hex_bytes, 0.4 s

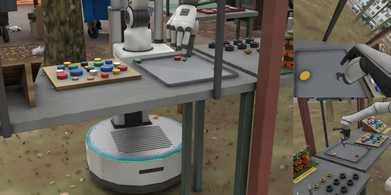R 155 407 1566, -1 100 -1, -38 -1 -92, 21, tips 21 37 177, 22 96 178, 9 61 105, -14 57 94, -31 56 84. Camera 483, -1 35 94, 100 1 0

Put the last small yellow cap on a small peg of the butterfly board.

BAB58B8397FB7EF58DD93800800800800800800800800800800800800800800800
